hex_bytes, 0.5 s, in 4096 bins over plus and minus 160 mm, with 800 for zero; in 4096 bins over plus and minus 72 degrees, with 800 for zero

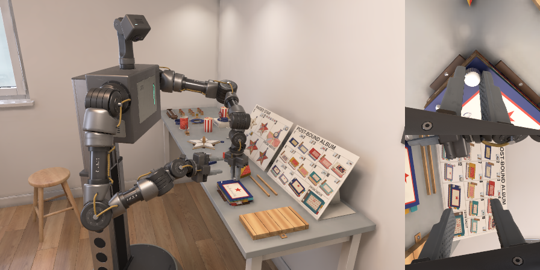R 75 535 1109, 83 16 54, 8 -98 17, 43. L 167 685 1292, 0 100 0, 73 0 -68, 19. Base. Camera 731, 0 34 94, 100 -1 0

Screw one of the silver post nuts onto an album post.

8008008008008008009B87D87ED7F9800800800FFA800800800
